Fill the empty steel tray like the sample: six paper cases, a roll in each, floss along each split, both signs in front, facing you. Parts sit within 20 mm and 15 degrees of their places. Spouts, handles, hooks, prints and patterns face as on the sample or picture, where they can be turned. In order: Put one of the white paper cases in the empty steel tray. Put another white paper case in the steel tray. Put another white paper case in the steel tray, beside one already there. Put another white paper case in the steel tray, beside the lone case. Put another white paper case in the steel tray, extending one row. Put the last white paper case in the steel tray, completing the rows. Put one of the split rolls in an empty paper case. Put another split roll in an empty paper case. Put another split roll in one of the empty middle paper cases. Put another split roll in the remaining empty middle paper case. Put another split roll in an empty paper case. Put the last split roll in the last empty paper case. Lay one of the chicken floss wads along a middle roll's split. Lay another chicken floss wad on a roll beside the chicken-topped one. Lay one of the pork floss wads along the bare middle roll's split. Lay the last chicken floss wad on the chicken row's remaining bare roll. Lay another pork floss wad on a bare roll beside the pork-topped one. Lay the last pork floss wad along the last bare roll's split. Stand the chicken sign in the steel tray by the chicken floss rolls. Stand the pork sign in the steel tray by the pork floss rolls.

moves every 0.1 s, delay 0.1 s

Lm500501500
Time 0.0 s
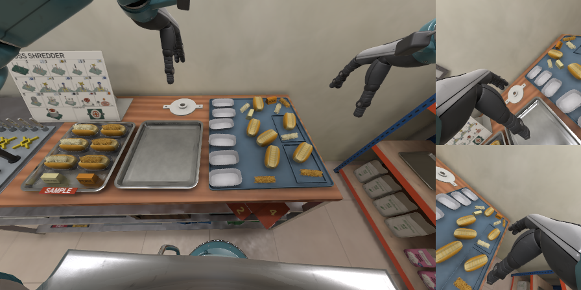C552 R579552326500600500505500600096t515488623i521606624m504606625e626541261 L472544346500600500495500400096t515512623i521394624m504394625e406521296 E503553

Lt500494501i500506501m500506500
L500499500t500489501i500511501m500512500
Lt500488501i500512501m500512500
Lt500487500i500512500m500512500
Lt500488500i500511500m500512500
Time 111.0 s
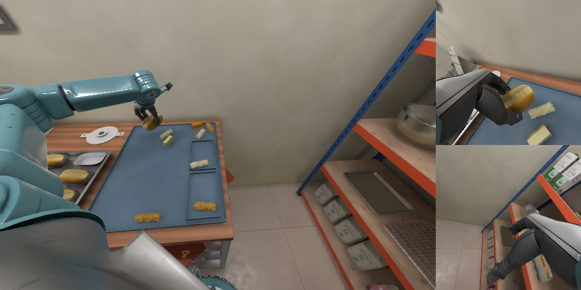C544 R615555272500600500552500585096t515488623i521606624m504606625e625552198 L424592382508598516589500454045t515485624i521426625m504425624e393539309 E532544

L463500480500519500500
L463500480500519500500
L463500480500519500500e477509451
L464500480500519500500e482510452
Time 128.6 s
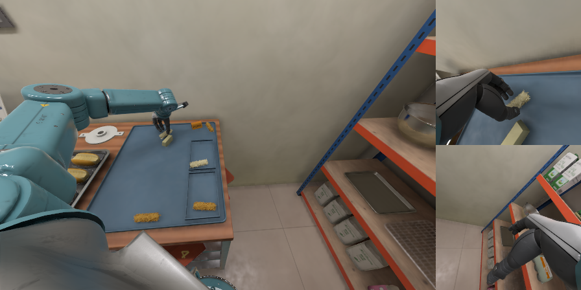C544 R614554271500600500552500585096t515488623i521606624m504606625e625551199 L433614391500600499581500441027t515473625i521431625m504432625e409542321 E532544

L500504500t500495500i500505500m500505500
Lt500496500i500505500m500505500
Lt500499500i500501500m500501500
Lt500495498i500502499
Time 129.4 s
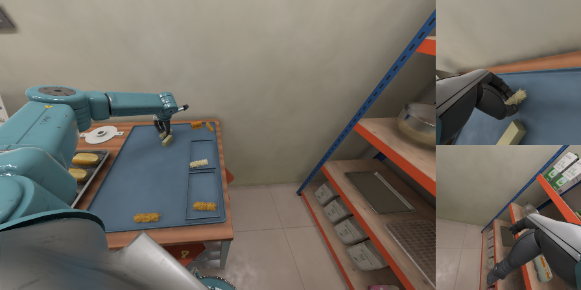C544 R614554271500600500552500585096t515488623i521606624m504606625e625551199 L433616391500600500581500441018t515468624i521436625m504436625e410543322 E532544

L494464497500501500500
L486456493500503500500
L474458488500506500500
L464465484500508500500
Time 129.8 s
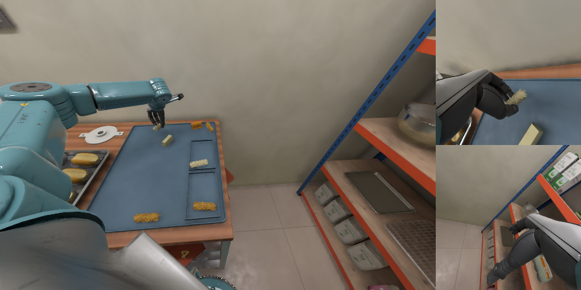C544 R614554271500600500552500585096t515488623i521606624m504606625e625551199 L429600389500600500579500438017t515469624i521437625m504437625e404540318 E532544

L456476481500510500500
L452486479499510500500
L450493478500511500500
L450498477500511500500
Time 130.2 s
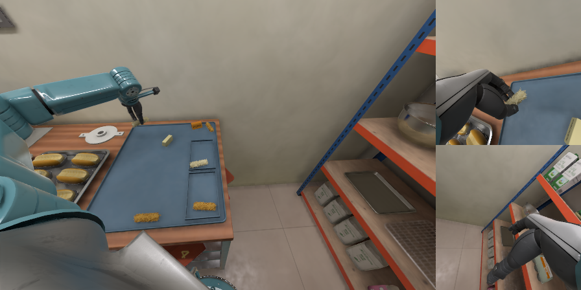C544 R614554271500600500552500585096t515488623i521606624m504606625e625551199 L410591381500600500569500428017t515469624i521437625m504437625e388540304 E532544

L449500477500511500500e473511454
L449500477499511500500e478511454
L450500477499511500500e483512456
L449500477500511500500
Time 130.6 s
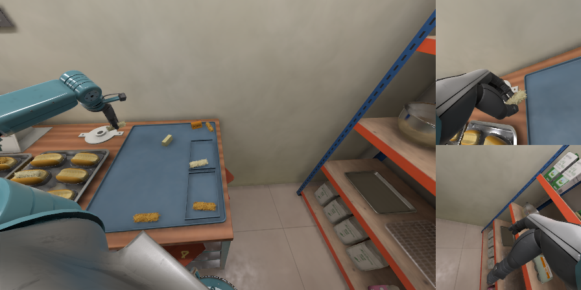C544 R614554271500600500552500585096t515488623i521606624m504606625e625551199 L389591371500600500556500417017t515469624i521437625m504437625e377544284 E532544

L449501477500511500500
L449500477500511500500
L449500477500512500500e496507471
L449500477500512500500e498507477
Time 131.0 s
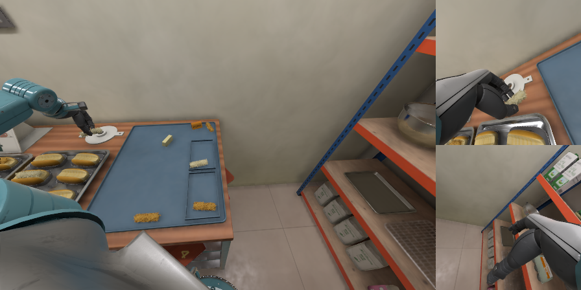C544 R614554272500600500552500585096t515488623i521606624m504606625e625551199 L365591360501600500540500409017t515469624i521437625m504437625e372548265 E532544

L449500478500511500500e499505484
L450501477500511501500e500506488
L450504477500511501500
L451508478500511501500
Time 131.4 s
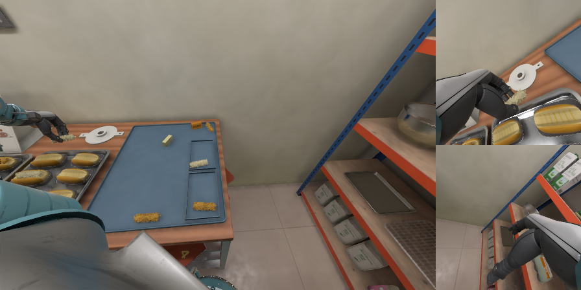C544 R614554272500600500552500585096t515488623i521606624m504606625e625551198 L346591352501600500527500404017t515469624i521437625m504437625e372549260 E532544

L457513481500510501500
L465516484500509501500
L476513489500506501500
L489507495
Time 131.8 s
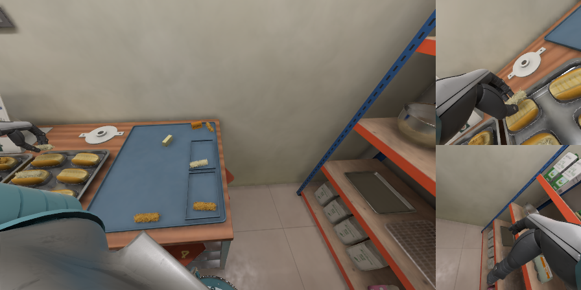C544 R614554272500600500552500585096t515488623i521606624m504606625e625551199 L328597344500600501513501401017t515469624i521437625m504437625e373552264 E532544

hold
L500500500499500500500
hold
hold
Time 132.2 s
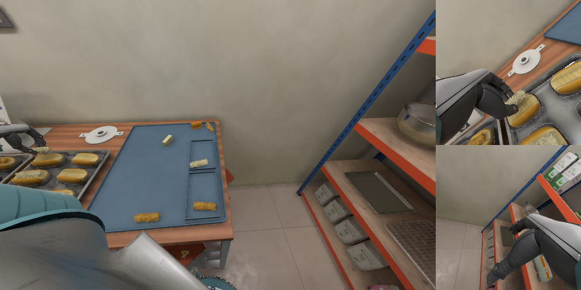C544 R614554272500600500552500585096t515488623i521606624m504606625e625551199 L328598343501600500513500401017t515469624i521437625m504437625e373552264 E532544

L499510500
L499519500
L499522500
L499518500t501497500i500502500
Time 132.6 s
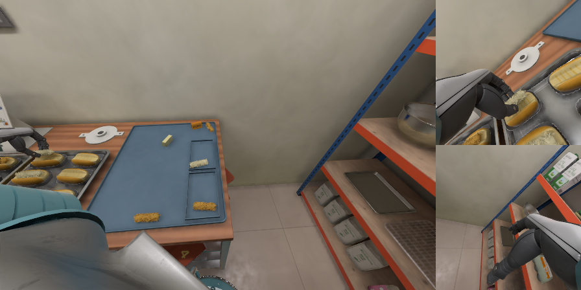C544 R614554272500600500552500585096t515488623i521606624m504606625e625551199 L327604343500600500513500401017t515469624i521437625m504437625e374555265 E532544

L500511500t500499500i500501500m500501500
Lt500501500i500499500m500499500
Lm500498500
Lt500502500i500498500m500497500
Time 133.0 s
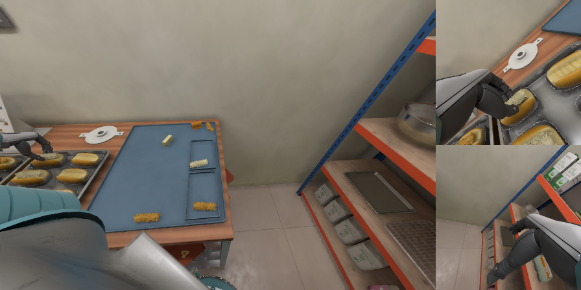C544 R614554272500600500552500585096t515488623i521606624m504606625e625551199 L327606343500600500513500401020t515470625i522436626m504436625e374556265 E532544

Lt500502500i500497500m500497500
Lt500503500i500497500m500497500
hold
hold
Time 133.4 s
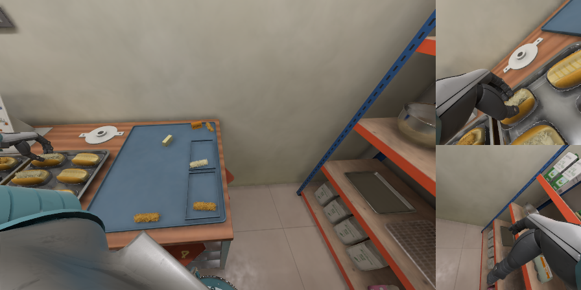C544 R614554272500600500552500585096t515488623i521606624m504606625e625551199 L327606343500600500513500401025t515473625i522433626m504433625e374556265 E532544

hold
hold
hold
hold
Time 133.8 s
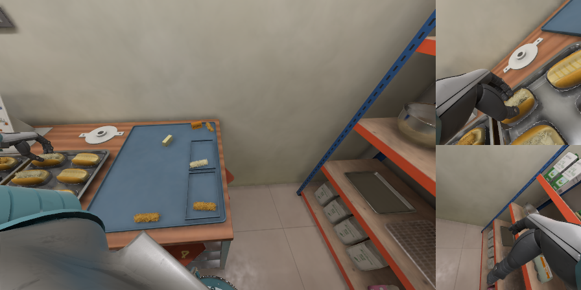C544 R614554272500600500552500585096t515488623i521606624m504606625e625551199 L327606343500600500513500401026t515474625i522432626m504432625e374556265 E532544

hold
hold
Lm500499500
hold
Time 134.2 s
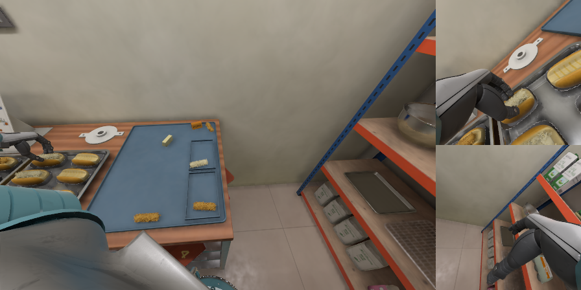C544 R614554272500600500552500585096t515488623i521606624m504606625e625551199 L327606343500600500513500401026t515474625i522432626m504432625e374556265 E532544

L500498500t500501500m500499500
L501486500t500505500i500496500m500496500
L504474501
L519473507500504501500
